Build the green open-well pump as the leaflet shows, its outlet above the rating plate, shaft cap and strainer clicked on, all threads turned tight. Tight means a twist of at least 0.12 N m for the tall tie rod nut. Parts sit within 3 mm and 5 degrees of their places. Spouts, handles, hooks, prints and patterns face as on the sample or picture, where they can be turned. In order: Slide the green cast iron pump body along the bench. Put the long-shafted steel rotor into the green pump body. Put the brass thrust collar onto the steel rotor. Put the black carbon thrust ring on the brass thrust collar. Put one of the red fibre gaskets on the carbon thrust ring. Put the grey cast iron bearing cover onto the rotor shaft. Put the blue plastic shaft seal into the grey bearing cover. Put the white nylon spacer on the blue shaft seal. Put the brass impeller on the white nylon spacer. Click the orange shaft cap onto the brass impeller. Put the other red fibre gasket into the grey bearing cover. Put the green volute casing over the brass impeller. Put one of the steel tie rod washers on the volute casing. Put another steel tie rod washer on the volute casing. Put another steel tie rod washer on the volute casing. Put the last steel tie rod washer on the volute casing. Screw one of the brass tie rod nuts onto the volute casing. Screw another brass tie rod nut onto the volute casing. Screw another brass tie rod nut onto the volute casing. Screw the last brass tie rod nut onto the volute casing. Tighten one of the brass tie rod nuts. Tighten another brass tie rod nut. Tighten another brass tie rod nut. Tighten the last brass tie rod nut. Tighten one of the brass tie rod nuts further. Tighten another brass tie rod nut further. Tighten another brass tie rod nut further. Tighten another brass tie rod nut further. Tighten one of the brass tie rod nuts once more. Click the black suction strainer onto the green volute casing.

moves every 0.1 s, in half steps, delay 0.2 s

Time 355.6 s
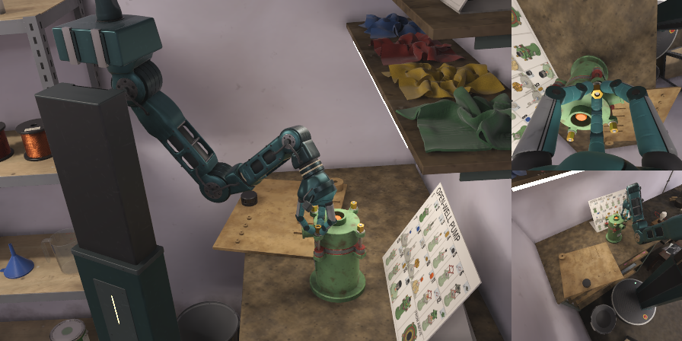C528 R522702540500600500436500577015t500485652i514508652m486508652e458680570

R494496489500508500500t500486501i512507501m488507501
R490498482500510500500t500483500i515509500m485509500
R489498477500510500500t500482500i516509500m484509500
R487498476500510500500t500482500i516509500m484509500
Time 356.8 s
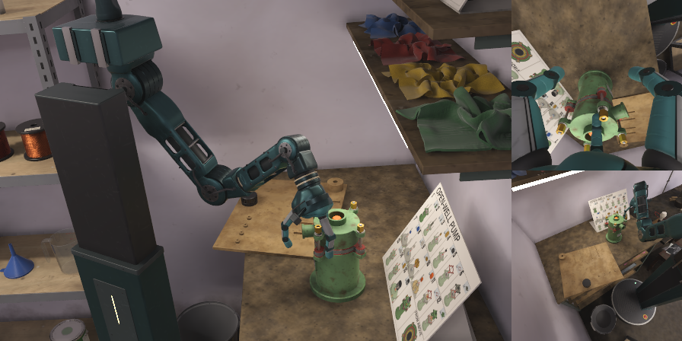C528 R518702525500600500450500587110t500437652i554531653m444532652e458679564

R460500523
R470502544
R493504552m494504500
R521502535m491505499
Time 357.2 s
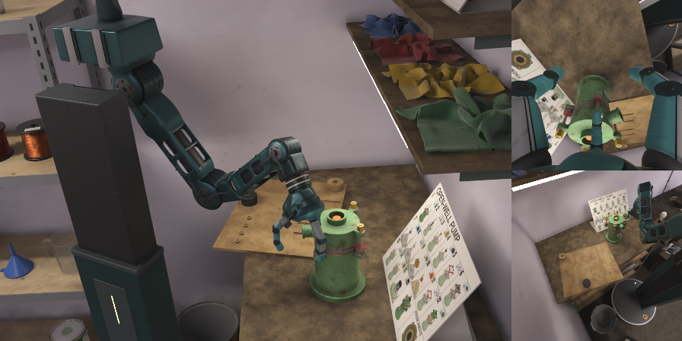C528 R512702524501600500451500587105t500437652i554531653m451528653e454681564

R544502507m491505499
R542502477m498501500
R527502459
R497498460m502499500
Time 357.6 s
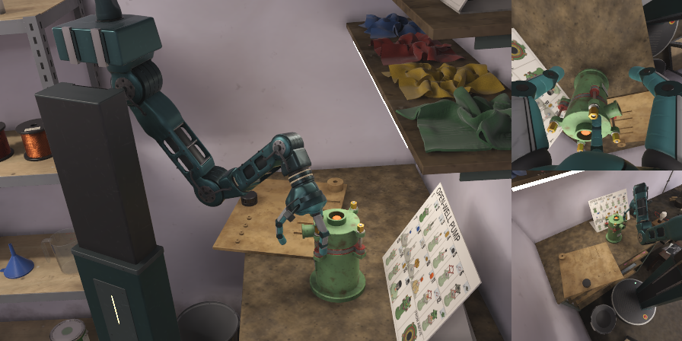C528 R516702529500600500450500587111t500437652i554531653m443533652e455681566

R474496477m502499500
R462498504
R462502527
R475506543
